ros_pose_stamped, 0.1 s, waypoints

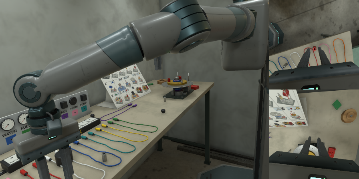R 577 -307 184, 0 0 -100, -38 -92 0, 28. L 480 830 62, 0 0 -100, 34 94 0, 37. Base. Camera 130 1095 394, 42 -88 -24, -91 -41 -9
right_pose: {position: {x: 0.5772, y: -0.3072, z: 0.1845}, orientation: {x: 0.981, y: -0.196, z: 0.000, w: 0.002}}
right_gripper: {position: 0.0283}
left_pose: {position: {x: 0.4801, y: 0.8296, z: 0.0622}, orientation: {x: 0.174, y: 0.985, z: 0.000, w: 0.000}}
left_gripper: {position: 0.0369}
base: {forward: 0.0000, left: 0.0000, turn_left: 0.000}

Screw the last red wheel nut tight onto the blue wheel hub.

right_pose: {position: {x: 0.5773, y: -0.3074, z: 0.1843}, orientation: {x: 0.982, y: -0.190, z: -0.001, w: 0.001}}
left_pose: {position: {x: 0.4862, y: 0.8284, z: 0.0344}, orientation: {x: 0.174, y: 0.985, z: 0.000, w: 0.000}}
base: {forward: -0.0001, left: -0.0001, turn_left: 0.000}
